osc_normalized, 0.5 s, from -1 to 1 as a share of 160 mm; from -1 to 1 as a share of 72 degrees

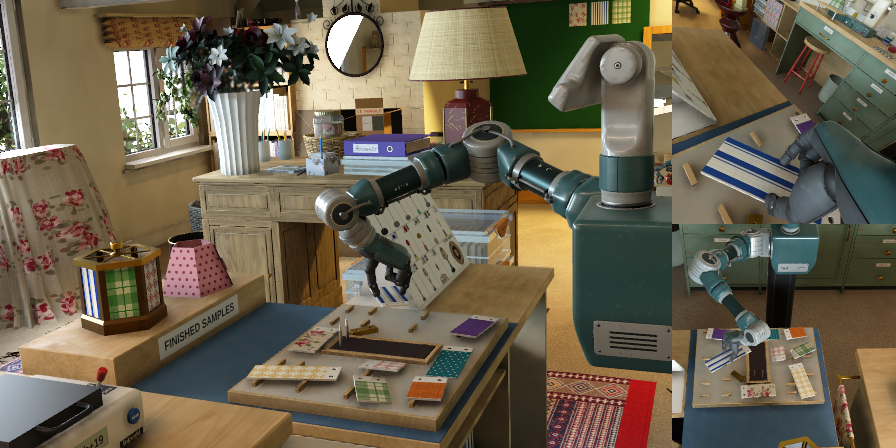R 526 -268 109, 13 -21 -97, -87 -49 -1, 24, tips 15 20 124, 15 73 126, 6 45 63, -10 43 56, -22 42 51. Camera -43 1227 597, 40 -89 -21, -91 -40 -6

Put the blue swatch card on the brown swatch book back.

[-0.097, 0.270, -0.005, 0.005, -0.009, -0.637, 0.81, 0.000, 0.026, -0.006, 0.002, -0.025, -0.011, 0.000, 0.000, 0.000, 0.000, 0.000, 0.000, 0.000, 0.000, 0.000]
